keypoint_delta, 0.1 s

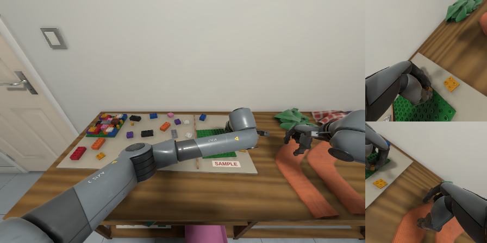R 448 399 350, 0 100 1, 17 0 99, 26, tips 17 17 124, 26 75 124, 6 44 75, -13 40 67. L 239 453 441, -3 100 1, -28 0 -96, 8, tips 17 -33 123, 25 -58 125, 6 -57 125, -14 -43 57. Base. Head 3 38. Camera 505, 0 61 79, 100 0 0

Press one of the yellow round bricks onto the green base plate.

R500500500499500496501500504t500500500i500500500m500500500r500500500 L500503500503501508498500493t500494498i500503499m500504498r500501499 B500500500
